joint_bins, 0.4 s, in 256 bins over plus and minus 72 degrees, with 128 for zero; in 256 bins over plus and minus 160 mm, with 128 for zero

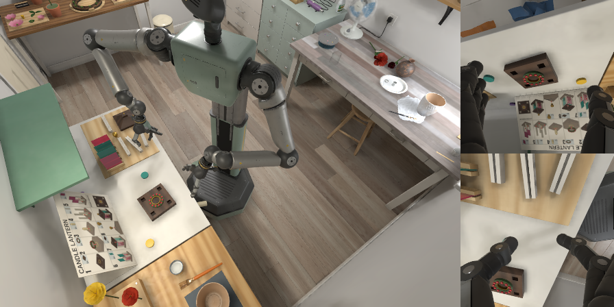R joints 64 81 -117 131 -35 -41 -45, 285 -336 927, 20 1 -98, -95 26 -19, 50, tips 0 -35 145, 23 102 129, 0 33 147, -23 100 131. L joints 16 37 -49 124 -57 -56 -19, 396 43 972, 36 -36 -86, 76 65 4, 126, tips 0 76 145, 23 -74 147, 0 -74 147, -23 -74 147. Torso joints 925. Base. Camera 816 434 2105, -49 -22 -84, -45 89 3

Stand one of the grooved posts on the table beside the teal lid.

117 134 124 108 148 159 136 102 128 128 128 128 128 128 128 128 128 128 128 128 128 128 128 128 128 128 128 255 128 128 128 128 128 128 128 128 128 128 128 128 128 128 128 128
